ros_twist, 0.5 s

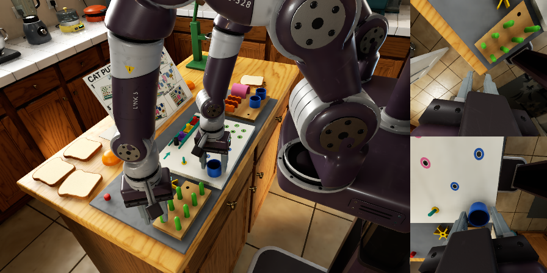R 336 67 61, 0 -1 -100, -97 -23 1, 54. L 345 329 138, 1 0 -100, -77 -64 -1, 28. Base. Camera 56 564 640, 41 -66 -63, -87 -48 -6

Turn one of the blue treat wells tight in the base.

right_twist: {linear: {x: -0.001, y: 0.000, z: 0.001}, angular: {x: 0.01, y: 0.02, z: 2.03}}
right_gripper: {position: 0.054}
left_twist: {linear: {x: 0.000, y: 0.000, z: 0.000}, angular: {x: 0.00, y: 0.00, z: 0.00}}
left_gripper: {position: 0.028}
cmd_vel: {linear: {x: 0.000, y: 0.000}, angular: {z: 0.000}}
